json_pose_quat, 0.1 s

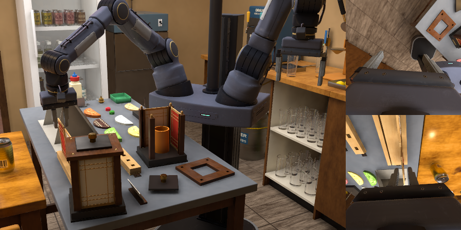R 584 -299 151, -16 -16 -98, 83 -56 -4, 24. L 321 422 338, 0 0 -100, 0 -100 0, 110. Base. Camera 1488 630 584, -84 -46 -31, -48 88 1
{"right": {"position": [0.584, -0.299, 0.151], "rotation": [0.032, 0.877, 0.468, -0.106], "gripper": 0.024}, "left": {"position": [0.321, 0.422, 0.338], "rotation": [0.000, 1.000, 0.000, -0.001], "gripper": 0.110}, "base": [0.000, 0.000, 0.000]}

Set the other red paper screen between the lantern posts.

{"right": {"position": [0.583, -0.300, 0.148], "rotation": [0.033, 0.877, 0.468, -0.105]}, "left": {"position": [0.320, 0.421, 0.338], "rotation": [0.000, 1.000, 0.000, 0.000]}}
